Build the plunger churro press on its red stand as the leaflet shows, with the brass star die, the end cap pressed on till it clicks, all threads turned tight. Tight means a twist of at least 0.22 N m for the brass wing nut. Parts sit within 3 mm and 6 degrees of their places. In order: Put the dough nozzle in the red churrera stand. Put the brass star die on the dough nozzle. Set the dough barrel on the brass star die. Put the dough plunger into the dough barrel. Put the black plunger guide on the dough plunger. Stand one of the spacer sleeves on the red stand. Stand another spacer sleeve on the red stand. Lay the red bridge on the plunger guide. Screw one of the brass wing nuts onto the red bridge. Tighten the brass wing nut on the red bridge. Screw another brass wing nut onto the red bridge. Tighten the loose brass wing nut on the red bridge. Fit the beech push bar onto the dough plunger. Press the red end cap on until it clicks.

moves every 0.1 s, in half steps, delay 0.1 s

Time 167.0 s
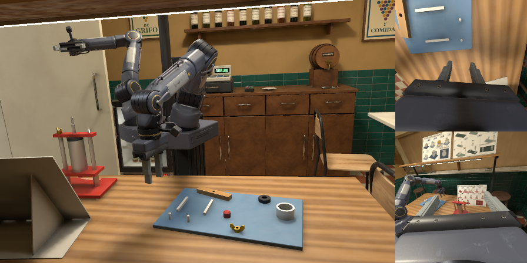C514 R346478618520507402402503480110e410471695 L467587451500600500455500411042e505501513

L586542443500490500500
L582536442498494500500
L572530446
L555520456
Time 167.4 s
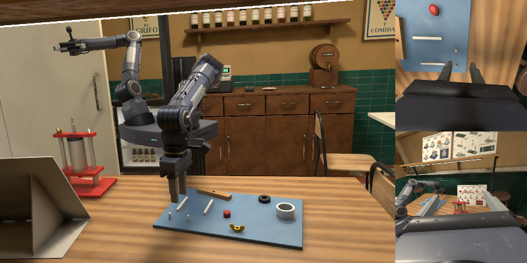C514 R346478618520507402402503480110e410471695 L485596439500600500461500408042e508513508

L532510473
L515502487
hold
hold
